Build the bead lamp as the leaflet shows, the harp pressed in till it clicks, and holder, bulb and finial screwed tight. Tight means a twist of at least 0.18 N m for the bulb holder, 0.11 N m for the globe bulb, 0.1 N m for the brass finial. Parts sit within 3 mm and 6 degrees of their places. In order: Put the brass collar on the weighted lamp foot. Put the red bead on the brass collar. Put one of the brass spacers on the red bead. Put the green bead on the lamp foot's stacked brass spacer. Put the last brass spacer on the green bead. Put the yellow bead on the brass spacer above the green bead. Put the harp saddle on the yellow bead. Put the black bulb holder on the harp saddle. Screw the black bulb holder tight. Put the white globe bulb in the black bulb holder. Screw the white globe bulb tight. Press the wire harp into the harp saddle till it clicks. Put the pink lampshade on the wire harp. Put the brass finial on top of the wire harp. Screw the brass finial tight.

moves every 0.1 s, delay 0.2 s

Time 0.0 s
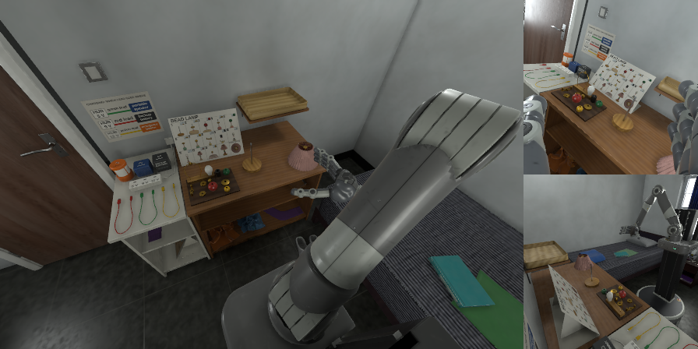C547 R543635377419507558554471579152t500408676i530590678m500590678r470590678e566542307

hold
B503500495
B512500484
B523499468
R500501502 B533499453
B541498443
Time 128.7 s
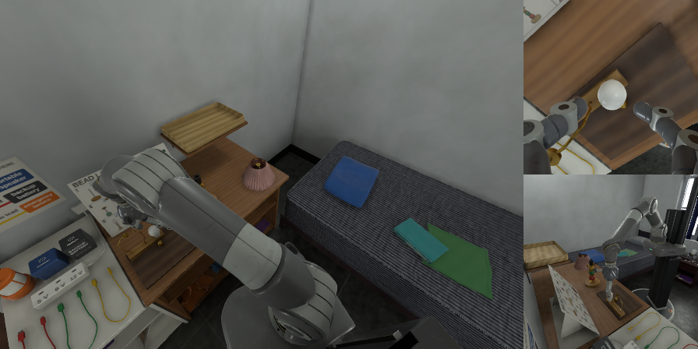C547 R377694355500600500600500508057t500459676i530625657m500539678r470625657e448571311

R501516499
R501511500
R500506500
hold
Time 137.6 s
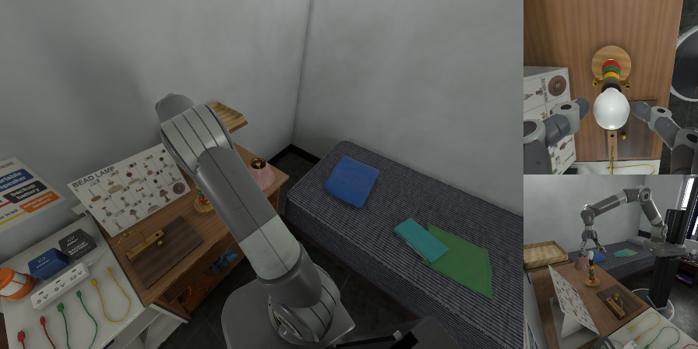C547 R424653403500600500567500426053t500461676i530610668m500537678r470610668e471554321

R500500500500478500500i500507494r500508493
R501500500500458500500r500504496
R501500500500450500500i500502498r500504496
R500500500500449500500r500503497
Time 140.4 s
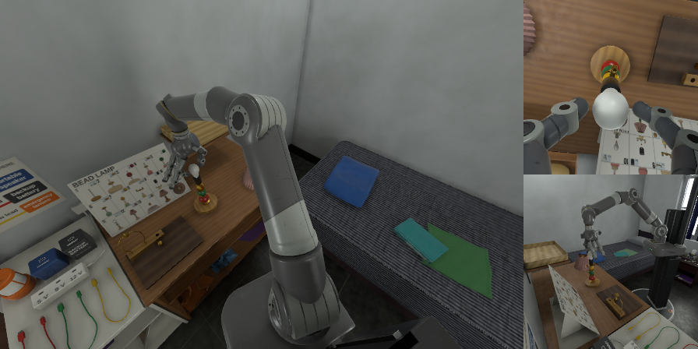C547 R424653403500600500447499415054t500460676i530624657m500538678r470619662e497557341

R500500500500470500500
hold
hold
hold
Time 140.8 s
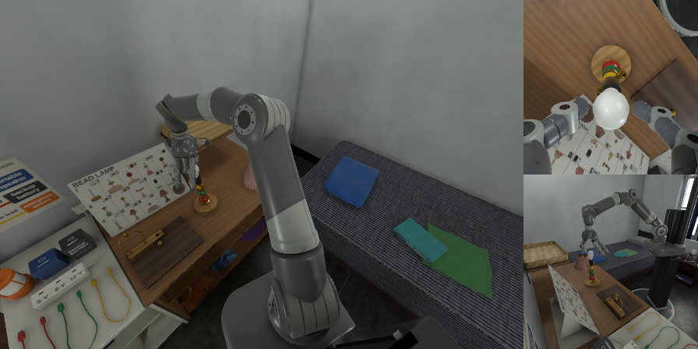C547 R424653403500600500500500400054t500460676i530624657m500538678r470619662e499559343

R500500500500500500500t500507500m500493500
Rt500512500m500488500
Rt500512500m500488500
Rt500504500m500498500
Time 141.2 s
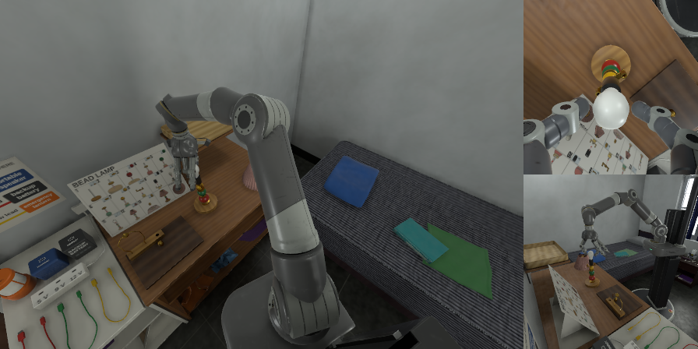C547 R424653403500600500500500400048t500463676i530624657m500534678r470619662e499559344

Rt500504498i500497502m500492497r500504496
Rt500510496i500494505m500481493r500501499
Rt500516494i500492506m500474490r500497502
Ri500492506m500475491r500495504
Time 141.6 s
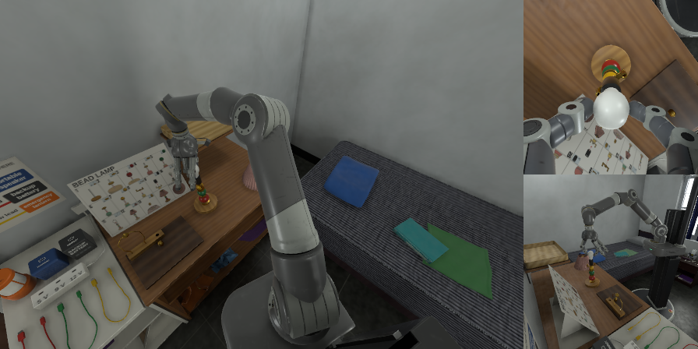C547 R424653403500600500500500400039t500468676i530622658m500530678r470618663e499559344

R500498500500510500500t500517495i500492506m500474491r500495504
R500498500500529500500i500492505r500497502
R500499500500544500500t500516495i500492505
R500499499500549500500i500492505r500498501
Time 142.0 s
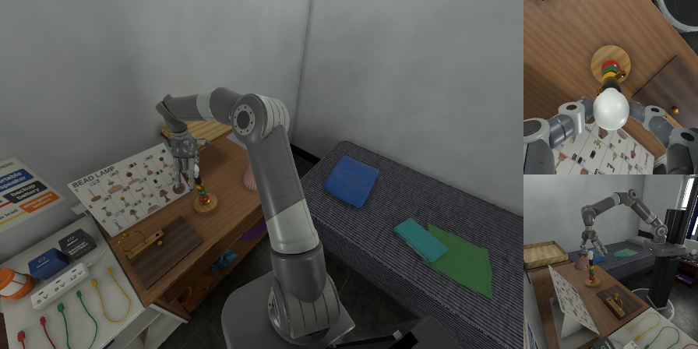C547 R424653403500600500488500401037t500469675i530613666m500529677r470611668e499559343

R500498500500549500500i500493504r500497502e495497495
R500498500500550500500i500493504r500496502
R500498499500551500500i500494504r500496502
R500499499500551500500i500495503
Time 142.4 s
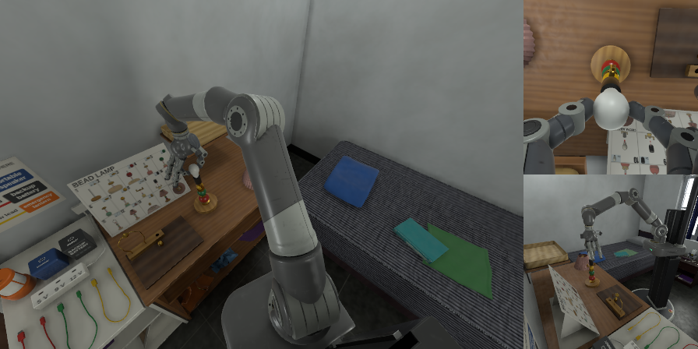C547 R424653403500600500424500435036t500469675i530604671m500529677r470607670e496557341

R500499500500551500500i500494503r500496502
R500498500500551500500r500495503
R500498500500551500500
R500499499500551500500
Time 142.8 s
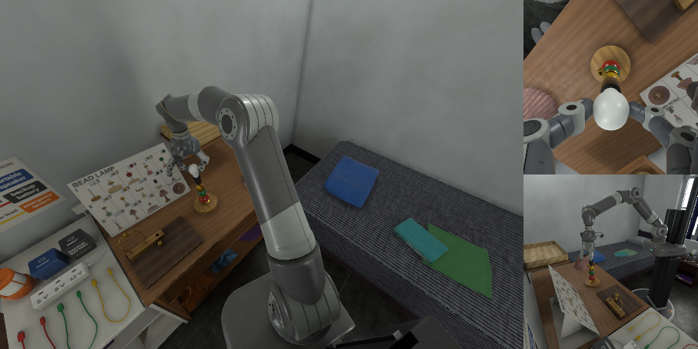C547 R424654403500600500400500509036t500469675i530597675m500529677r470602673e492555338

R500499499500552500500
R500498500500552500500
R500498500500551500500
R500499500500551500500e494498495
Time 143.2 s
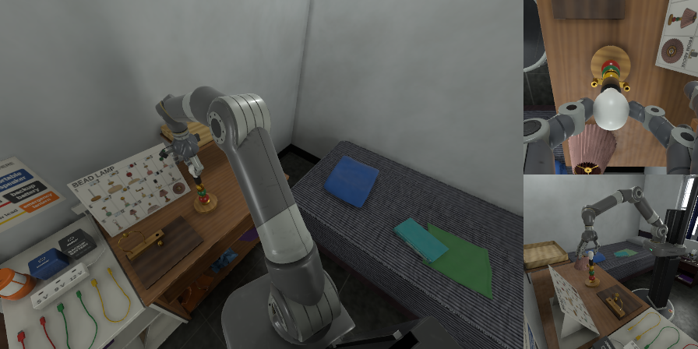C547 R424654403500600500437500577036t500469675i530595676m500529677r470599675e488554334

R499499500500551500500
R500499500500551500500
R500498500500551500500
R499498500500552500500
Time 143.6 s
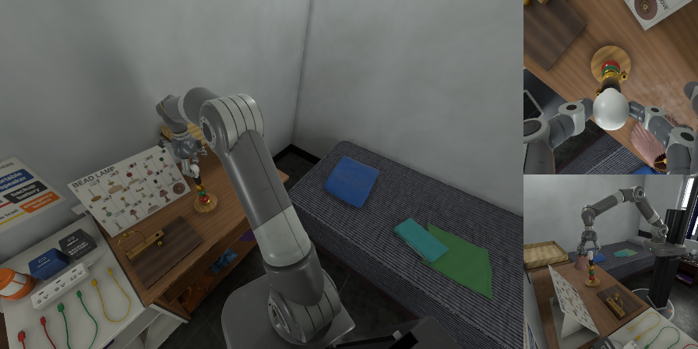C547 R424654403500600500510500600036t500469675i530595676m500529677r470599675e485554332

R500499500500552500500
R500499500500551500500
R500498500500551500500
R500498501500551500500
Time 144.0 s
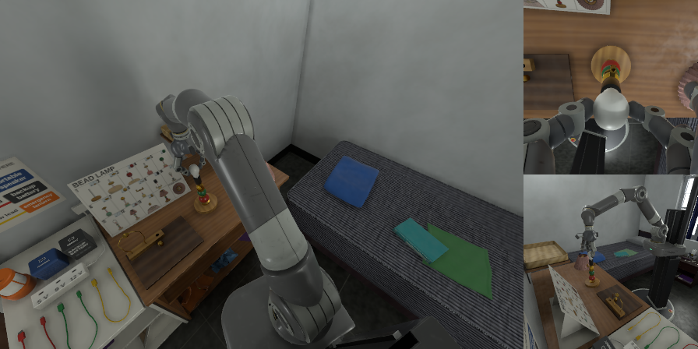C547 R424654403500600500578500562036t500469675i530595676m500529677r470599675e481553328

R500499500500551500500
R500499500501551500500
R500498500501552500500e492501493
R500498500500552500500
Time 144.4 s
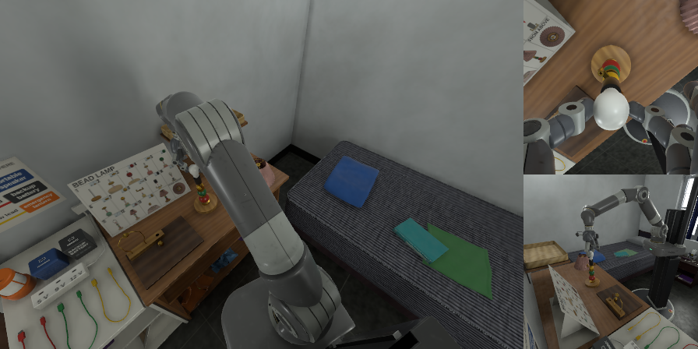C547 R424654403500600500599500489036t500469675i530595676m500529677r470599675e476554325

R500498501500544500500
R500498500500525500500
hold
hold
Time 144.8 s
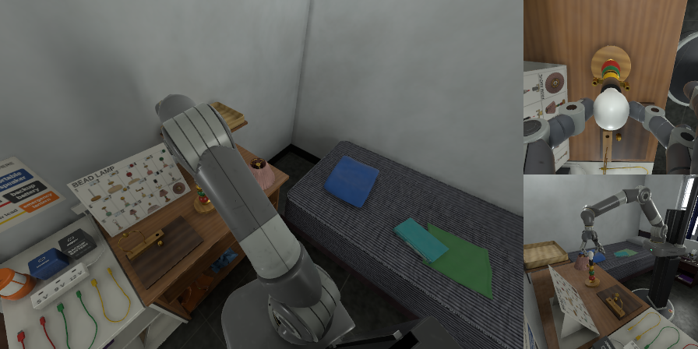C547 R424654403500600500569500427037t500469675i530595676m500529677r470599675e472554322

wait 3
R501497500
R501496500
hold
hold
Rt500511497m500483495
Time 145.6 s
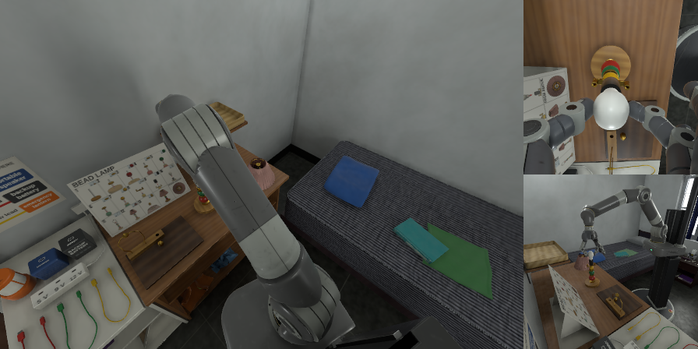C547 R424654402500600500567500426037t500469675i530595676m500529677r470599675e472554321

Rt500503499m500496499
Rt500499500m500501500
Rt500498500m500502500
Rt500497500m500502500
Rt500495500i500504498m500504500r500503498
Rt500493500i500515492m500506500r500514492
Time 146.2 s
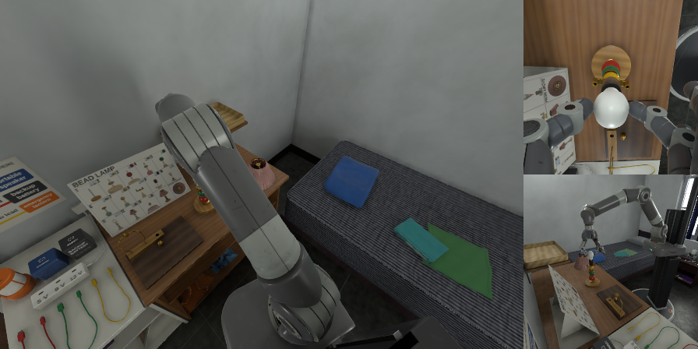C547 R424653403500600500567500426042t500466676i530595676m500532678r470599675e471554321

Rt500495500i500517491r500519487
Ri500516490r500517488
Ri500514490m500501500r500510492
R500501500500494500500i500512491r500509493
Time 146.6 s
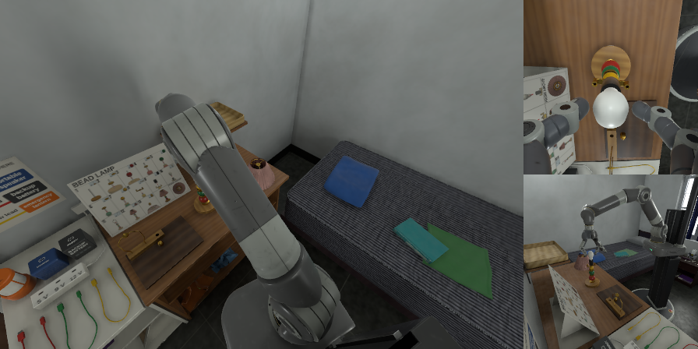C547 R424653403500600500567500426053t500461676i530610668m500538678r470613667e472554321

R500500500500474500500
R500500500500456500500i500504497r500504496
R500499500500449500500r500504496
R500499500500449500500r500504496
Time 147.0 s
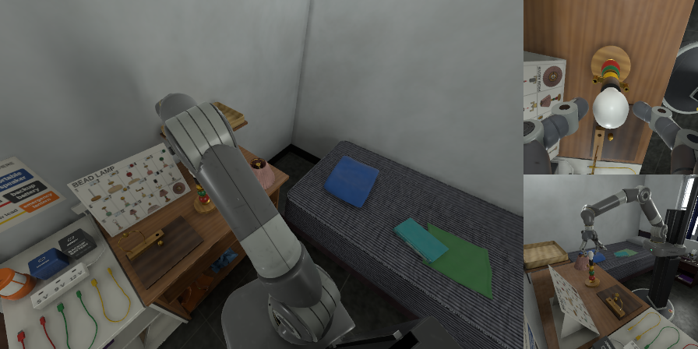C547 R424653403500600500585500447054t500460676i530624658m500538678r470621660e473554322

R500499500500449500500i500501499r500505496
R500500500500449500500
R500500500500449501500i500502498r500503497
R500500500500448501500
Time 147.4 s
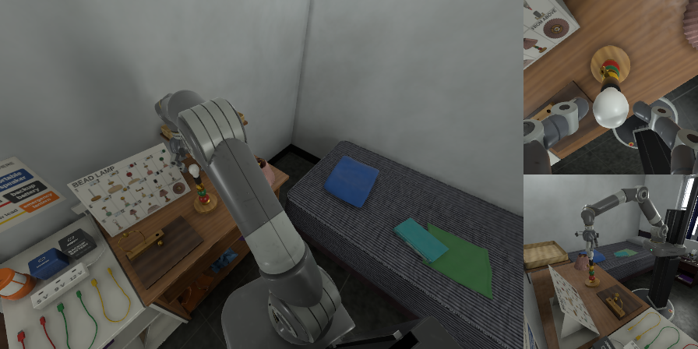C547 R424653403500600500597500523054t500460676i530623659m500538678r470623658e477553325

R501500500500448500500
R501500500500449500500
R500500500500450500500
R500500500500449500500
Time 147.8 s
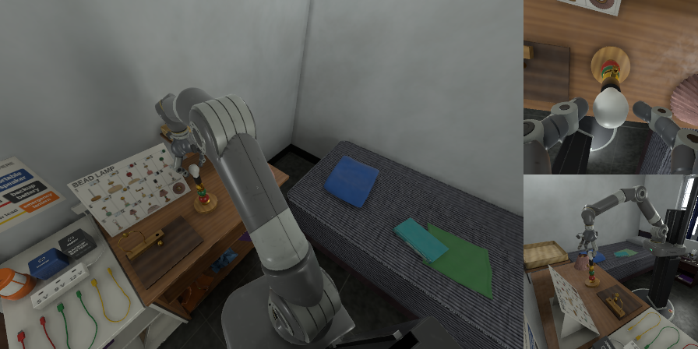C547 R424653403500600500552500586054t500460676i530623659m500538678r470625657e481553328

R500500500500449500500e511502510
R500500500500449500500
R501500500500449500500
R500500500500449500500
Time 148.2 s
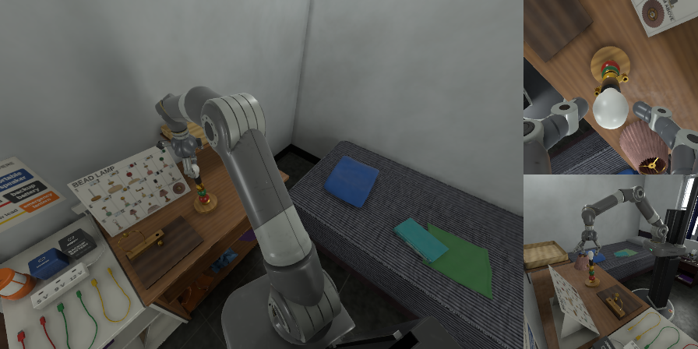C547 R424653403500600500476500597054t500460676i530623659m500538678r470625657e486553332

R500499500500449500500
R500499500500449500500
R500500500500449500500
R500500500500449500500
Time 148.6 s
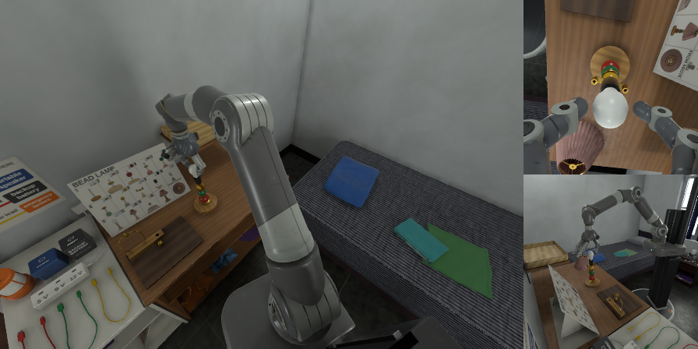C547 R424653403500600500414500551054t500460676i530623659m500538678r470625657e490554335

R500500500500449500500
R501500500500449500500
R501500500500449500500
R500500500500449500500
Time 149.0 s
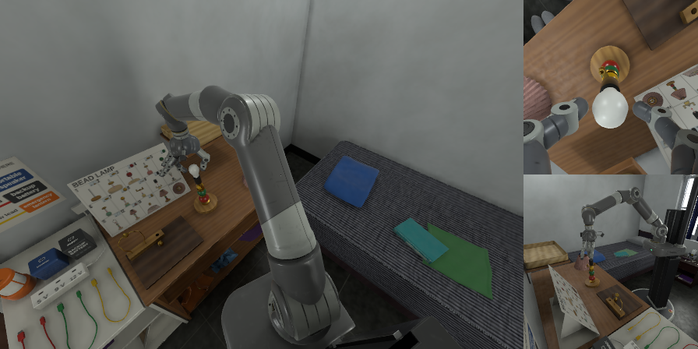C547 R424653403499600500403499474054t500460676i530623659m500538678r470625657e493555338

R500500500501449500500e509505509
R500500500501449500500
R500500500500450500500
R500500500500456500500
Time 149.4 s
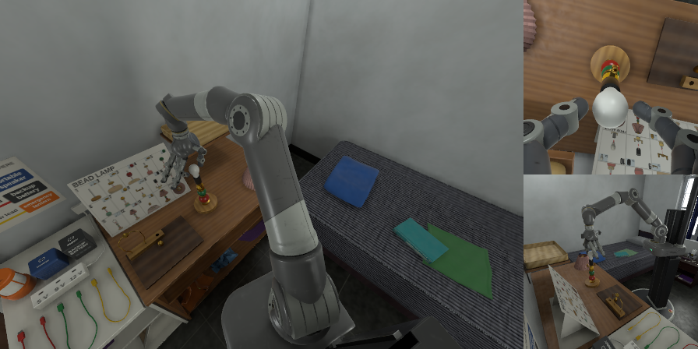C547 R424653403499600500450500413054t500460676i530623659m500538678r470625657e497557341

R500500500500474500500
R500500500
hold
hold
